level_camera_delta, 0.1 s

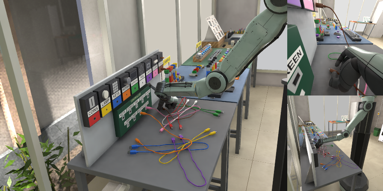R 69 685 1510, -31 87 39, 77 -1 64, 10, tips 22 35 129, 24 77 130, 8 53 90, -13 49 79. Base. Camera 1550, -3 36 93, 100 8 0

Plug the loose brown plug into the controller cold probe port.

R499512501500500500500t500500499i500500500m500500500r500500500 B500500500
